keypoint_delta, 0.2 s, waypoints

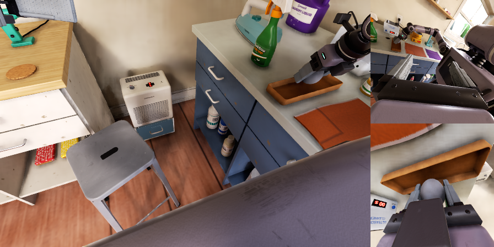R 385 320 462, -8 90 43, -98 0 -19, 55. L -166 63 218, 99 7 -11, -8 -31 -95, 94. Head -21 50. Camera 1248, 0 77 64, 100 0 0

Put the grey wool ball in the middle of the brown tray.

R501513499495501499504501501 L500500500
